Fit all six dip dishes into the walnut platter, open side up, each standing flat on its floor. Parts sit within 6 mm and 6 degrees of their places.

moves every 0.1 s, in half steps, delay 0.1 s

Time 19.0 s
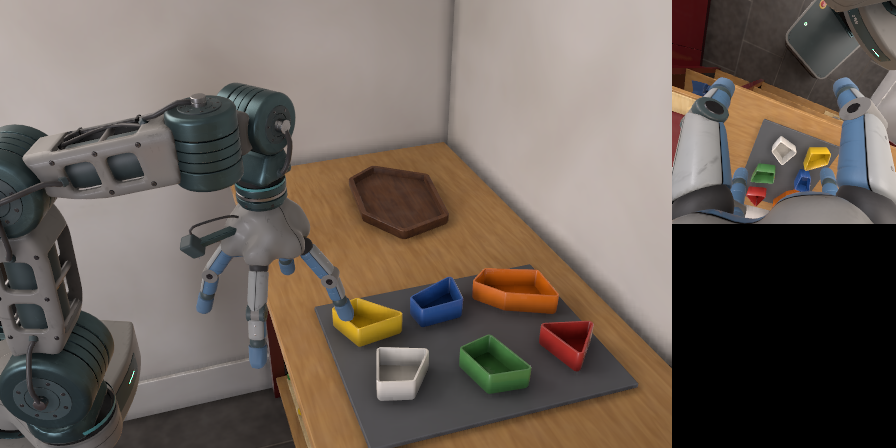C532 R474639426500600500514500599160t500407658i593500658m500593658r407500658e411582411

hold
B500500502
B500500508
B500500516
B500500525
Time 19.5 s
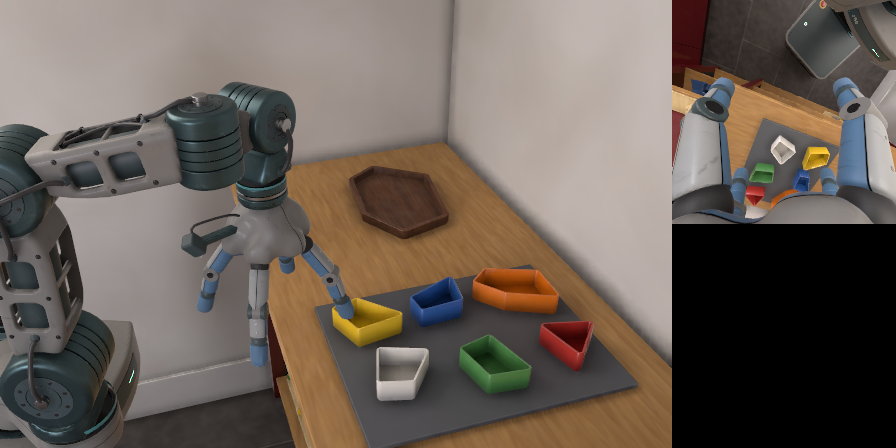C532 R475639427500600500513500599160t500407658i593500658m500593658r407500658e411582411

R500500502 B500500533
B500500540
B500500546
B500500552
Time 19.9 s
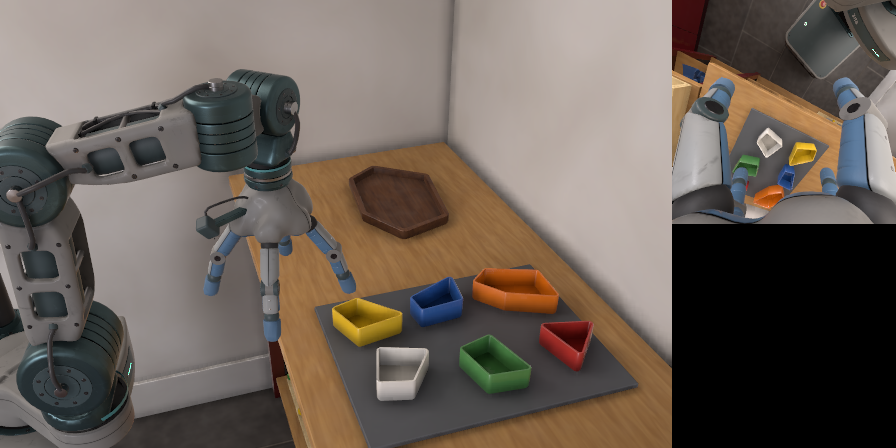C532 R475639442500600500500500600160t500407658i593500658m500593658r407500658e415582418

B500500557
R500500502 B500500563
B500500568
B500500572
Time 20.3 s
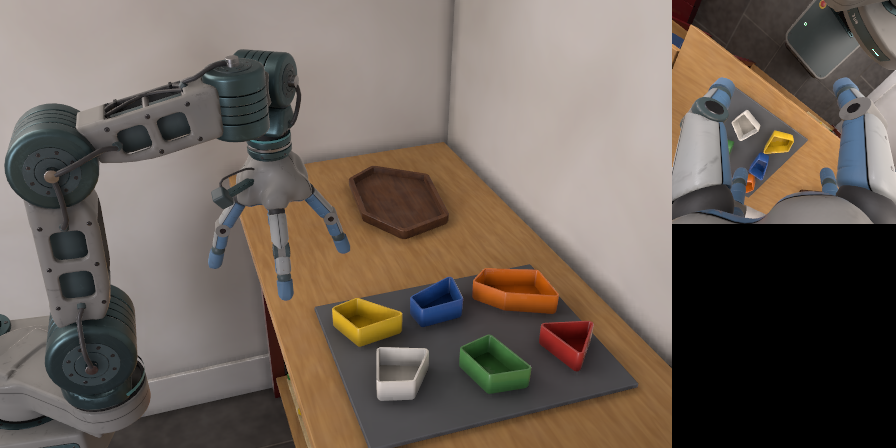C532 R474639461500600500483500599160t500407658i593500658m500593658r407500658e417582426

B500500575
B500500578
B500500580
B500500581
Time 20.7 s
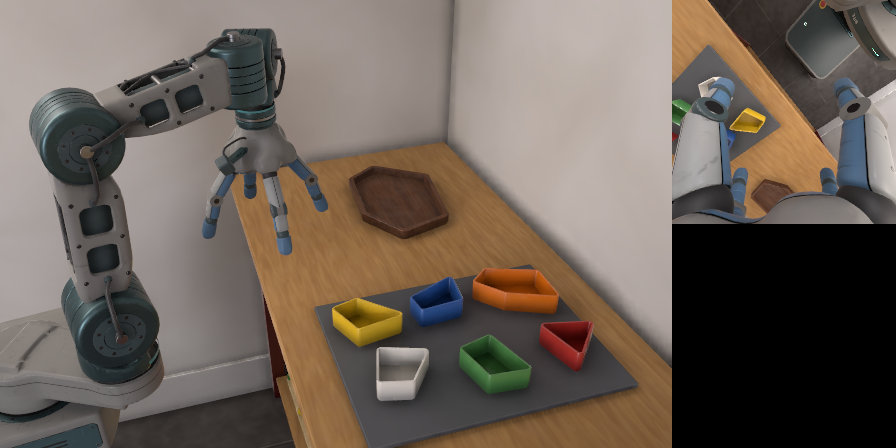C532 R466639487500600500461500592160t500407658i593500658m500593658r407500658e419582439

B500500581
B500500580
B500500579
B500500577
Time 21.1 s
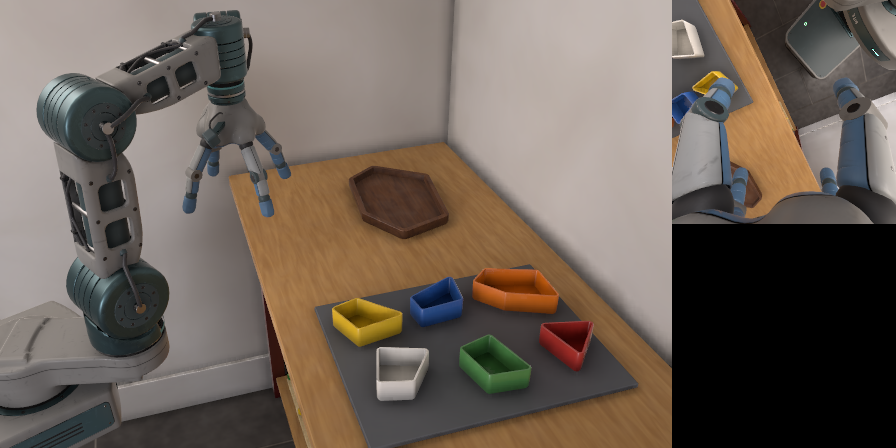C532 R451639511500600500439500579160t500407658i593500658m500593658r407500658e418582454

B500500575
B500500571
B500500566
B500500561
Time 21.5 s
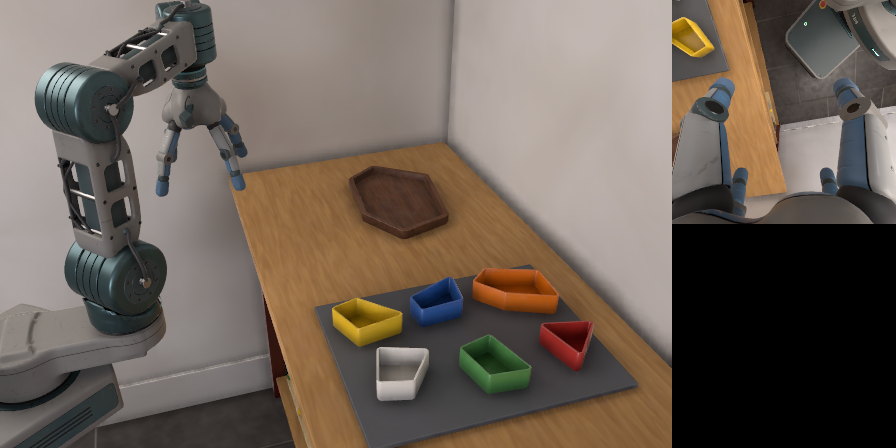C532 R433639530500600500423500563160t500407658i593500658m500593658r407500658e413582466

B500500556
B500500550
B500500543
B500500535
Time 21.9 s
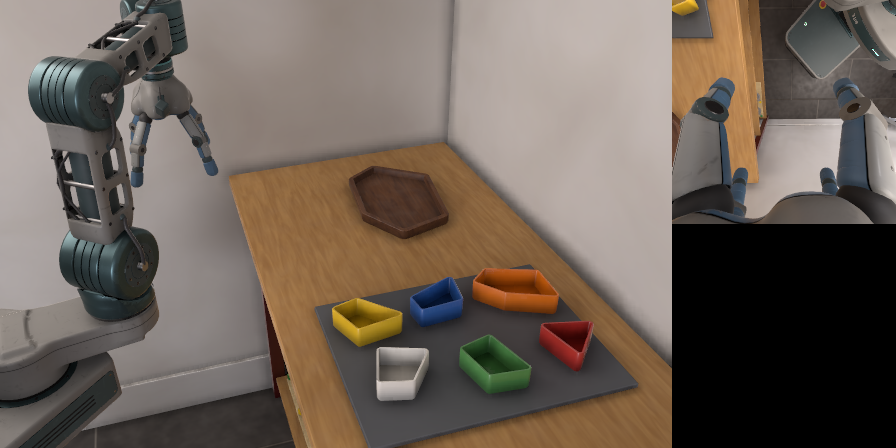C532 R417639541500600500413500549160t500407658i593500658m500593658r407500658e408582475

B500500528
R502500498 B500500521
B500500513
hold
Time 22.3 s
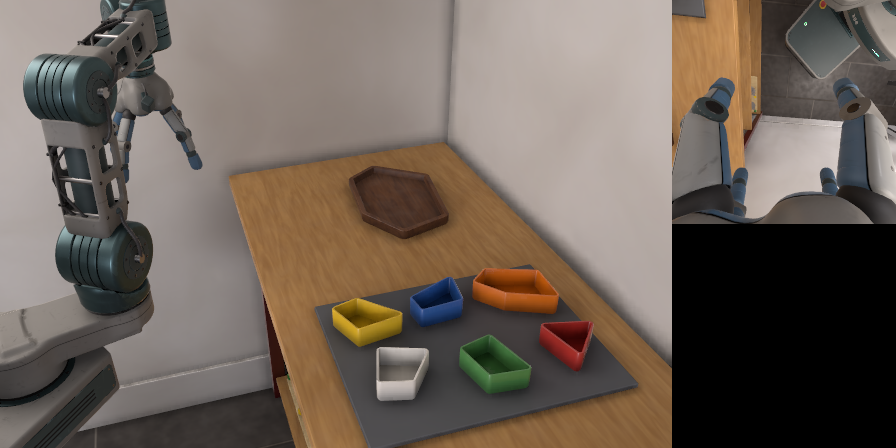C532 R408639545500600500409500542160t500407658i593500658m500593658r407500658e405582480

R502500500 B502500496
B507500486
B513500475
B518499465
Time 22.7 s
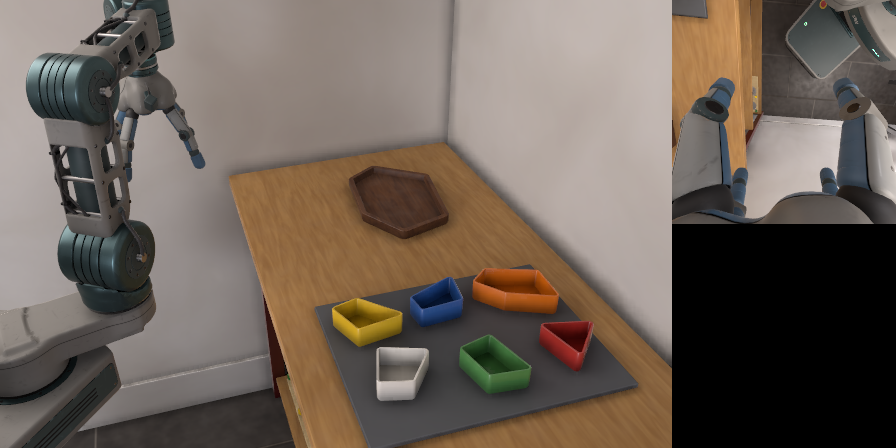C532 R412639545500600500410500544160t500407658i593500658m500593658r407500658e406582480

R502500500 B523499456
B527499449
R502502500 B531498442
B534498434
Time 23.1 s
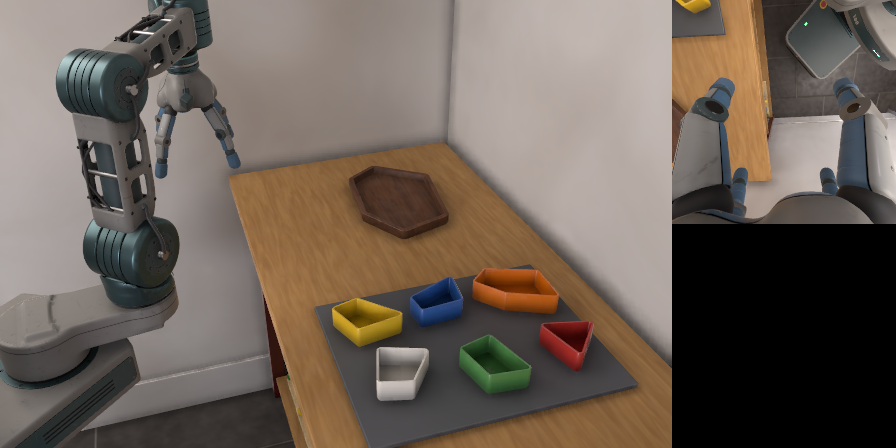C532 R432639547500600500418500557160t500407658i593500658m500593658r407500658e415582483

B537498430
B539497427
B540497424
R502500498 B541497424
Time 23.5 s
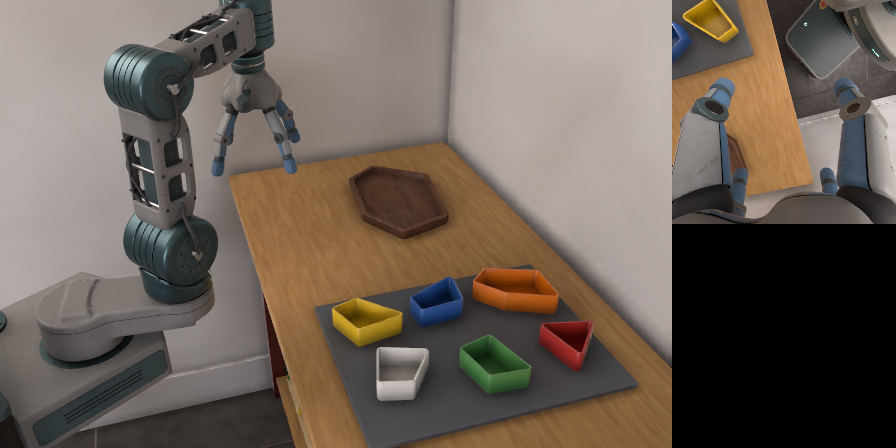C532 R466639542500600500435500576160t500407658i593500658m500593658r407500658e436582484

B541497425
B539497426
B538497429
B536497434
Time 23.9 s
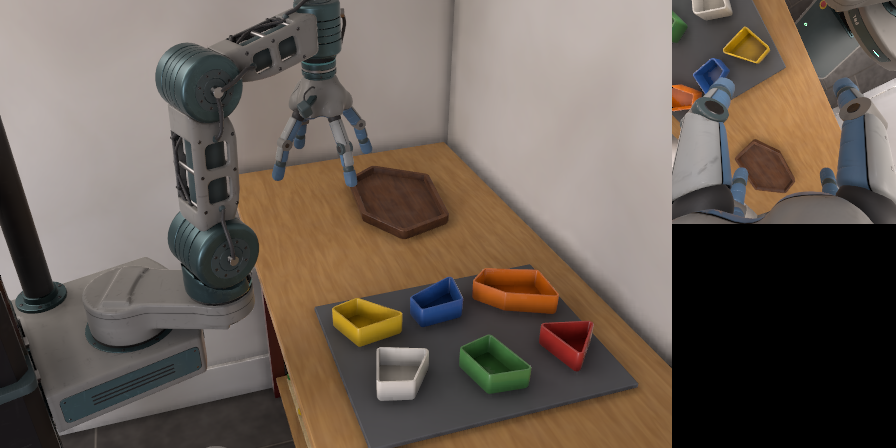C532 R493639531500600500452500588160t500407658i593500658m500593658r407500658e449582482

B533498440
B529498447
R498498500 B525498453
B520499462
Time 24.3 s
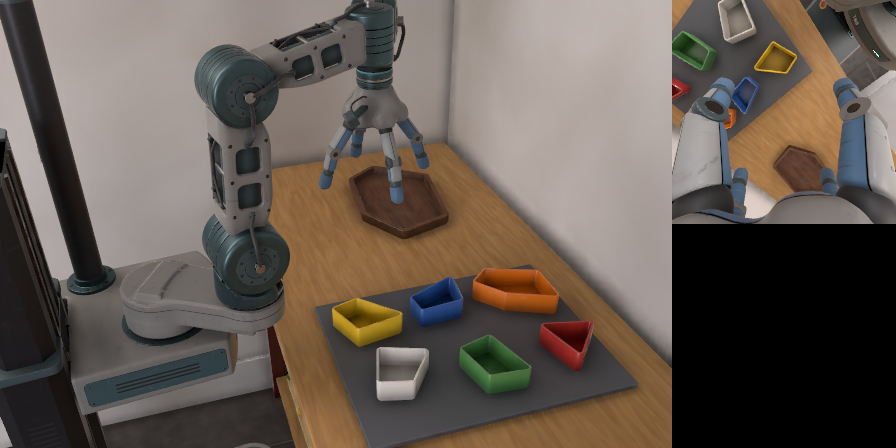C532 R514639518500600500469500595160t500407658i593500658m500593658r407500658e463582477

B515499473
R498498502 B510499481
B505499490
R498498502
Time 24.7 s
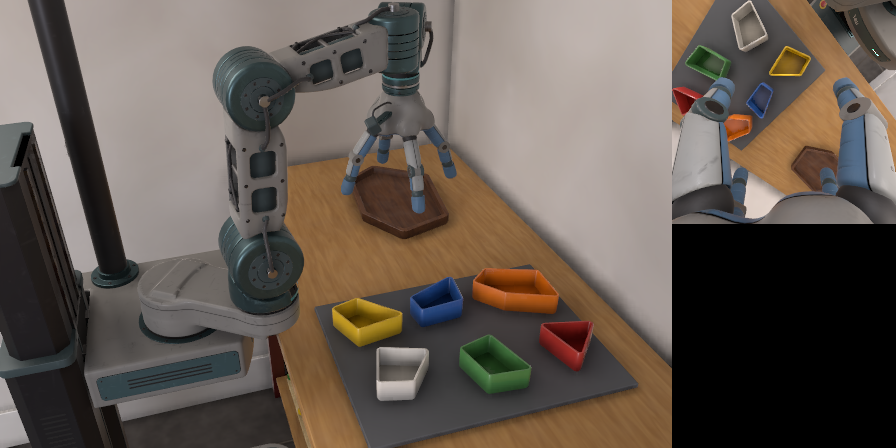C532 R523639511500600500476500597160t500407658i593500658m500593658r407500658e469582474

hold
hold
hold
B500500500
hold
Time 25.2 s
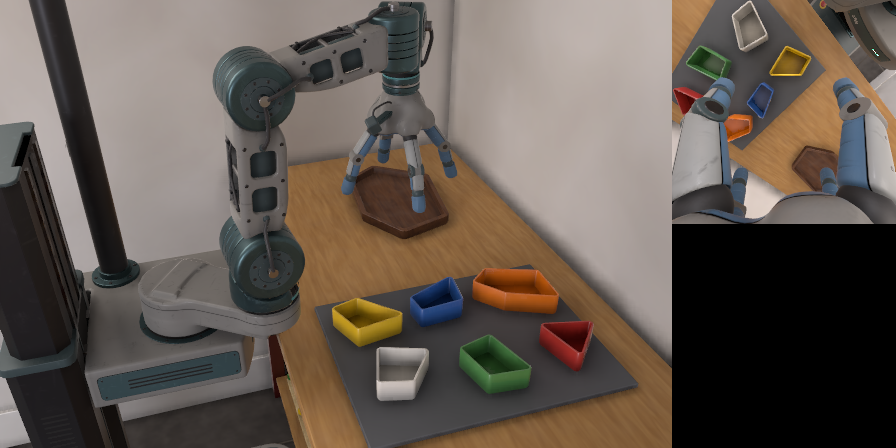C532 R523639511500600500476500597160t500407658i593500658m500593658r407500658e469582474

Re491500489
hold
Rt500507500i493500500m500493500r507500500e485500491
R502504500500498500500t500512500i488500500m500488500r512500500e468500500
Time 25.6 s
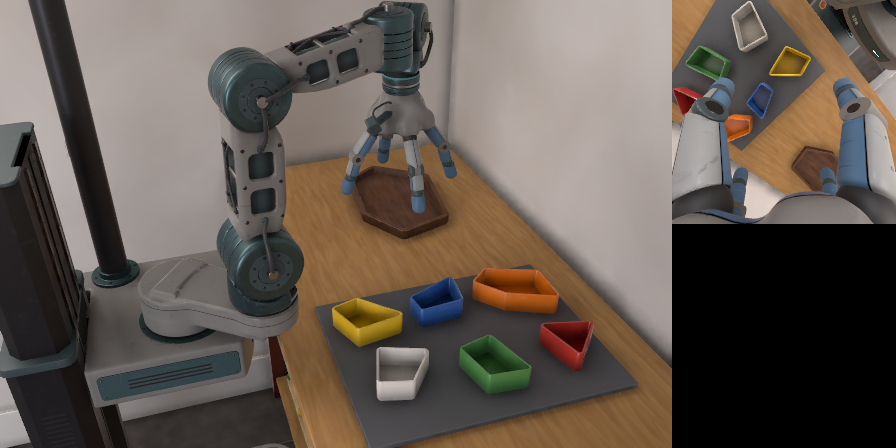C532 R523639511500600500476500597160t500407658i593500658m500593658r407500658e468582473

R497512490500496500500t500511500e456502503
R493520476500494498500t500511499i489500499m500489499r511500499e462502498
R494522468500492498500t500511500i489500500m500489500r511500500
R498532464500490498500t500511500i489500500m500489500r511500500
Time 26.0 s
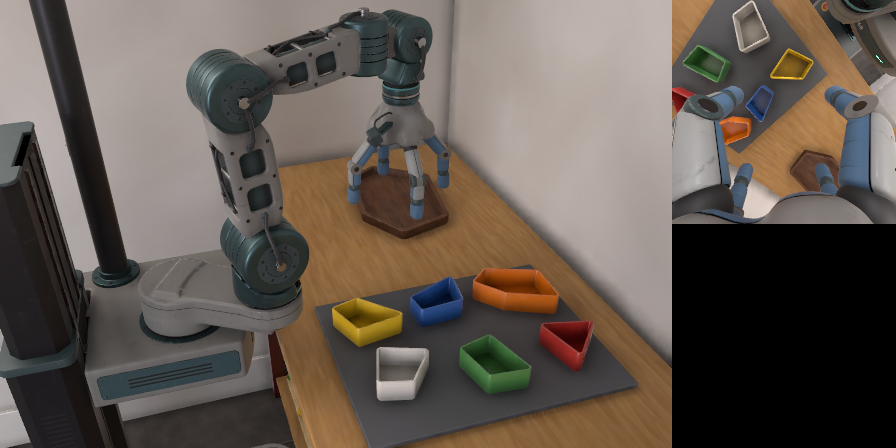C532 R522643508500600500472499596138t500422658i579500658m500579658r421500658e461583472

R498538466500490500500t500512500i488500500m500488500r512500500
R498540466500490500500t500511500i489500500m500489500r511500500
R498540464500490500500t500511500i489500500m500489500r511500500
R496538464498490498500t500512500i489500500m500489500r511500500
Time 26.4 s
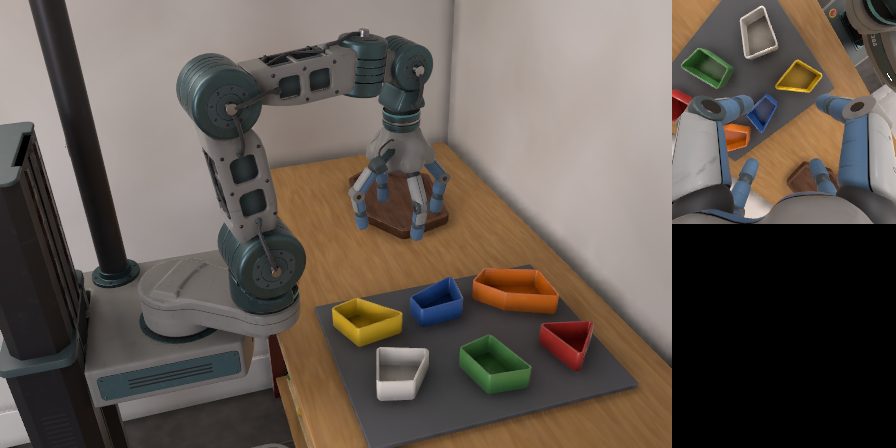C532 R522652499499600501464499593107t500438658i564500658m500564658r436500658e457583468

R496538466498490498500t500512500i489500500m500489500r511500500
R498538466500490500500t500512500i489500500m500488500r512500500
R498540464500490500500t500512500i488500500m500488500r512500500
R496540464500490500500t500512500i488500500m500488500r512500500
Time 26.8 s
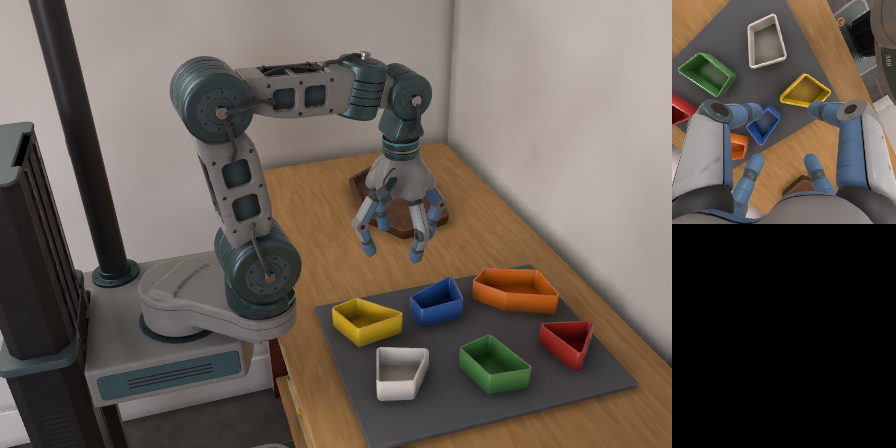C532 R521660493500600500458500591083t500451658i553500658m500553658r447500658e456583466

R496538466500490500500t500513500i488500500m500488500r512500500
R498538466500490500500t500513500i487500500m500487500r513500500
R498538464500490500500t500513500i487500500m500487500r513500500
R496538464500490498500t500513500i487500500m500487500r513500500
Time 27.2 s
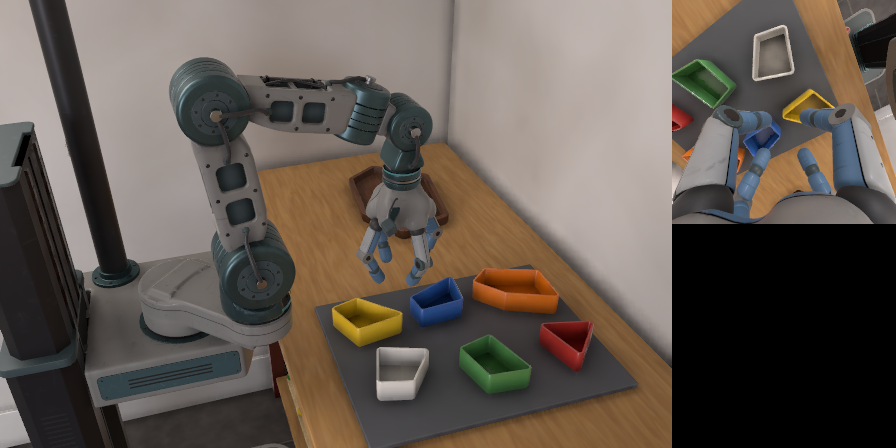C532 R521668485499600501451499587053t500467658i539500658m500539658r461500658e455583464

R496540464498490498500t500511500i487500500m500487500r513500500
R498540466496490500500t500506500i487500500m500487500r513500500
R498538466496490500500t500505498i493500497m500493497r507500497
R498538466494490500500t500513494i481500491m500481491r519500491
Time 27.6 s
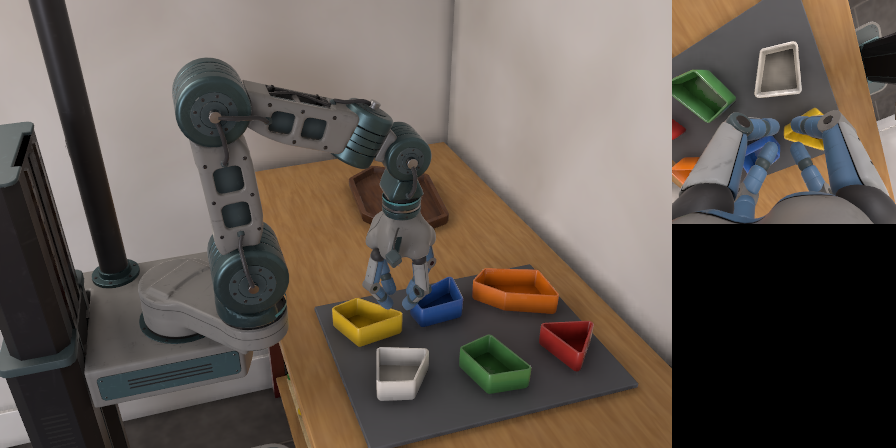C532 R520678476500600499444501583025t500479658i523500658m500523658r477500658e457582462

R498538466492490502500t500505498i493500497m500493497r507500497
R498538468492490502500t500508496i486500494m500486494r514500494
R498534470494490500500t500510495i483500491m500483491r517500491
R497524478494494500500t500493504i507500505m500508505r492500505
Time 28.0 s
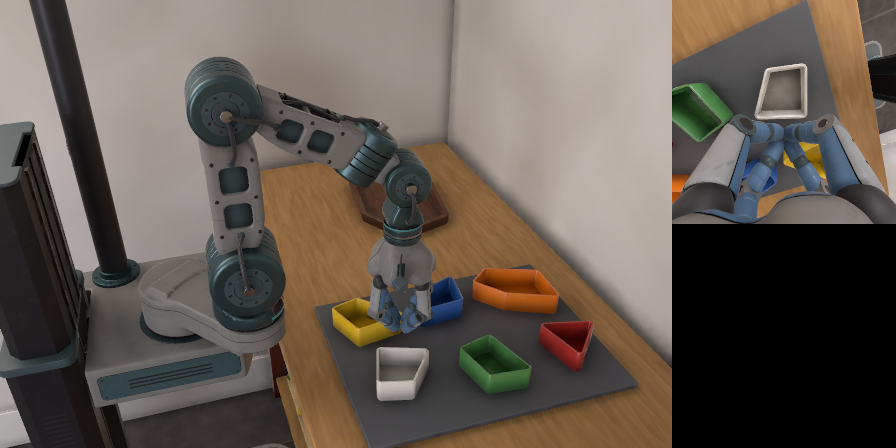C532 R520685470499600494438504578005t500488654i512500652m500512652r488500652e460582462

R499514486496496500500t500491504
hold
R498502498i505500502m500505502r495500502
hold
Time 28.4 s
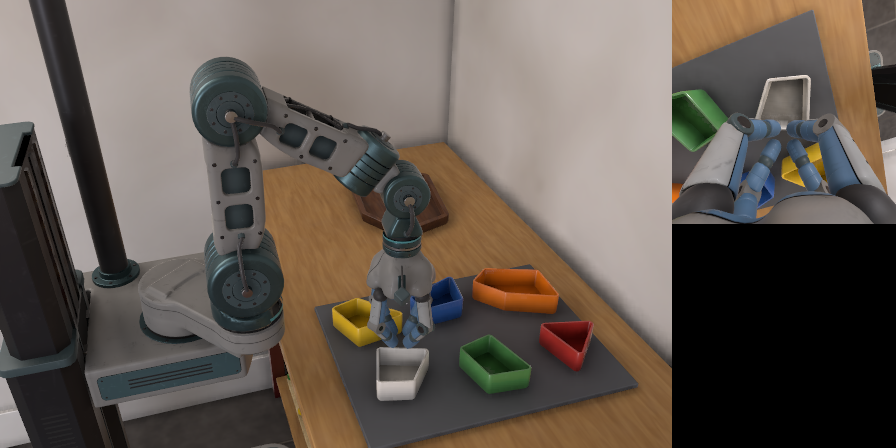C532 R520688467499600492436505576020t500480657i519500657m500520657r480500657e462582462

hold
R500510500
R500524500
R502534500
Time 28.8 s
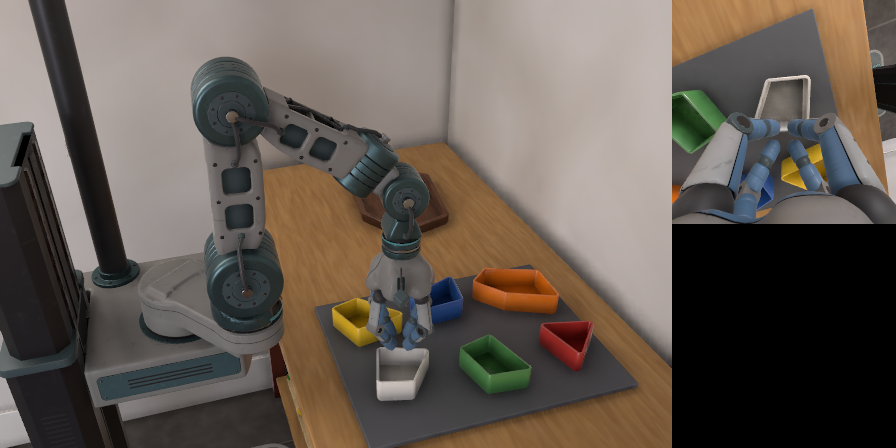C532 R519690467499600492436505577022t500480657i520500657m500521658r480500657e462582462

R500536500t500504500i495500500m500495500r505500500
R500528500
R500518500t500504500i495500500m500495500r505500500e512504493
Rt500504500i495500500r505500500e507504490
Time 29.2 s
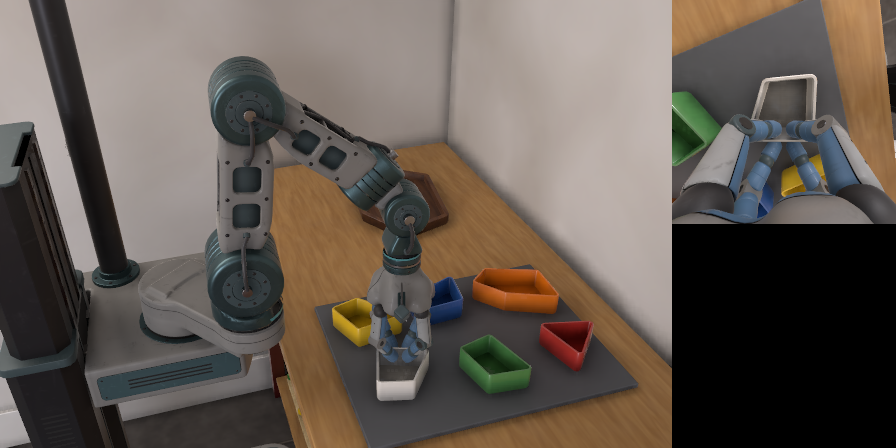C532 R520696468499600492436505577015t500483657i516500658m500517658r483500658e467583464

R500502498t500504500i495500500m500501500r505500500
Rt500504500i499500500m500501500r500500499
Rt500504498i492500496m500491496r509500496
Rt500514491i476500484m500475486r524500485
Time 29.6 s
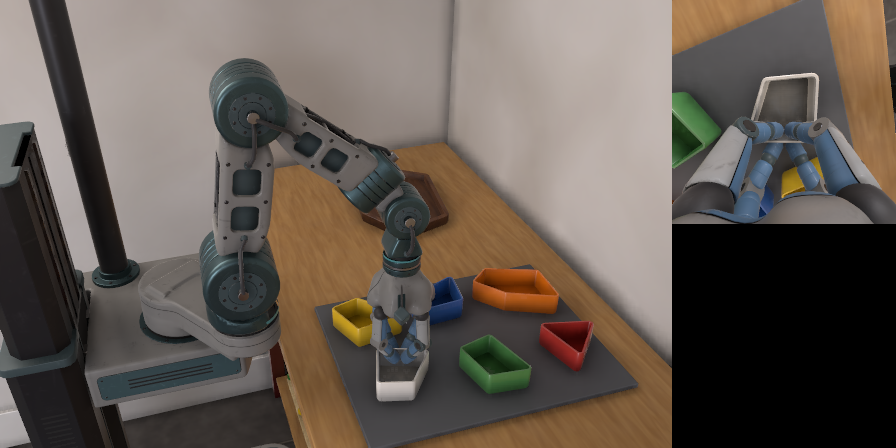C532 R520697467499600492436505577012t500486658i514500658m500517658r485500658e468583462

Rt500522485i465500474m500465476r535500475
R500498500t500522485i465500474m500467476r535500474
R498486500i466500474m500467476
R500472500i465500473m500467475r535500473
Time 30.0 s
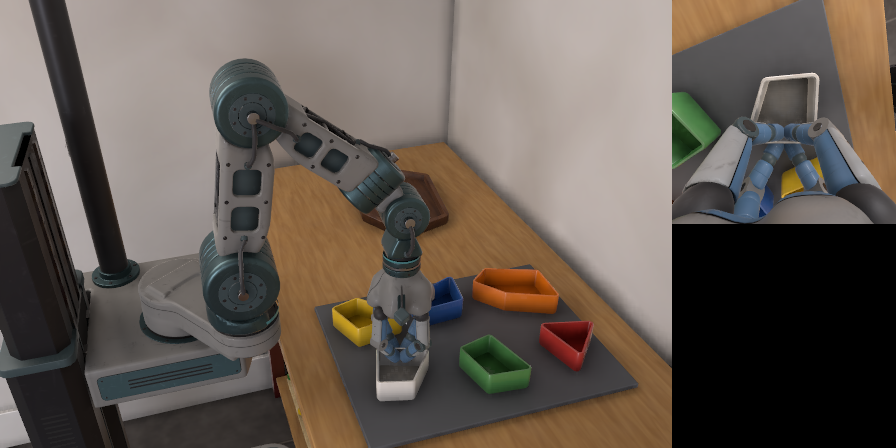C532 R519696467499600493436505577005t500488656i512500656m500512656r488500656e467583462

R500456500t500522485i465500472m500466474
R502444504t500523484i463500470m500464472r537500470
R503446520
R505456542500496500500
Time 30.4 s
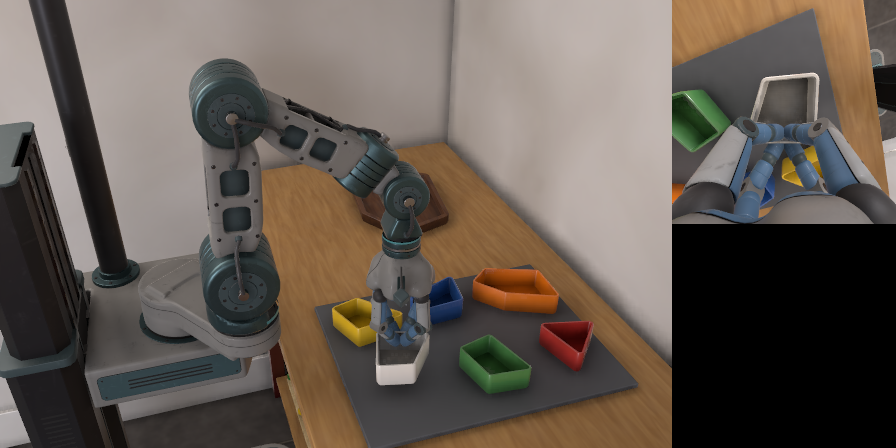C532 R520687468500600493436506577005t500488656i511500656m500512656r488500656e462582461

R511470577498490502500
R518480605498488502500
R521492625500486500500
R520498631500486500500
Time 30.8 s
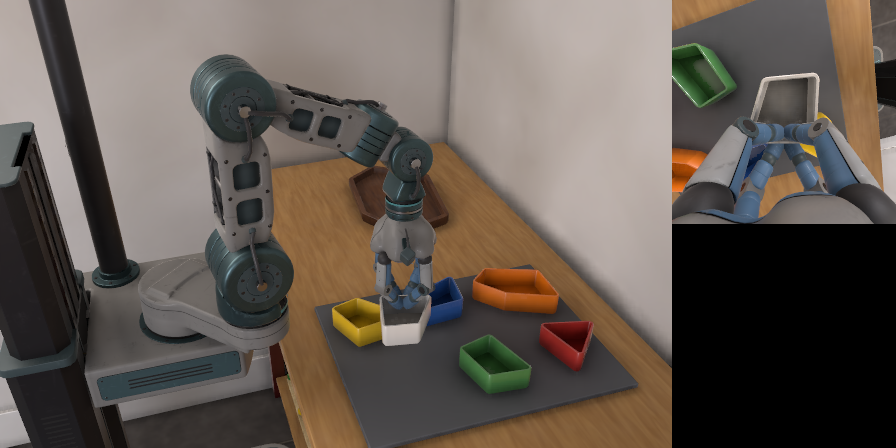C532 R523681486500600492431506572005t500488655i511500656m500512656r488500656e463582465

R520498631500486500500
R520500631500484500500
R520500631500484500500
R520498631502486500500
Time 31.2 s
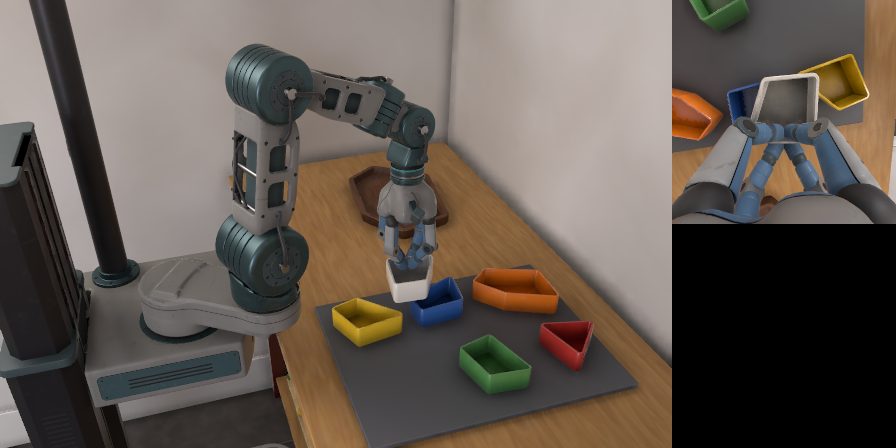C532 R527681515500600492423506564005t500488655i511500656m500512656r488500656e474583479

R520498631502486500500
R520500631500484498500
R520500631500484498500
R520500631502486498500
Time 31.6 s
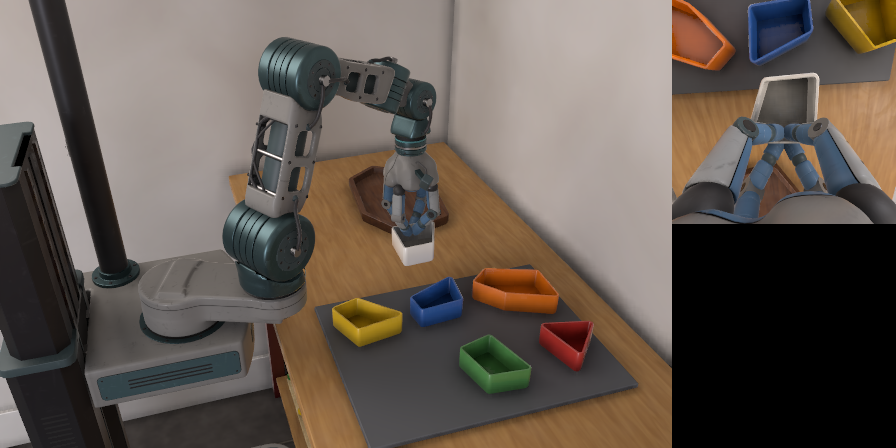C532 R531681543501600492416506555005t500488655i511500656m500512656r488500656e484586499

R520500629502486500500i463499470r537499471
R520502631500484500500i463499470r537499471
R520504633500484498500i463499470r537499471e526554602
R520506631502486498500i463499470r537499471e522558601
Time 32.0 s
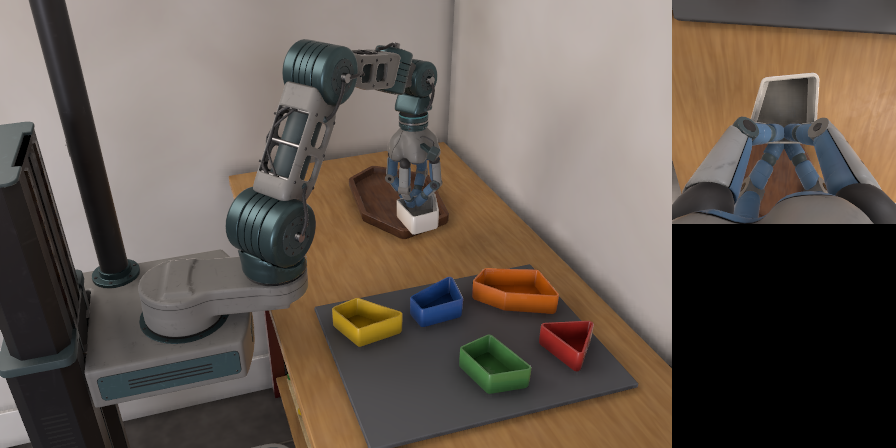C532 R536682576502600492410505544005t500488655i511500656m500512656r488500656e492597526

R519508625502486498500i463499470r537499471
R519508617500486498500i463498470r537498471
R513506589500490498500i463498470r537498471
R509504555502494498500i463498470r537498471
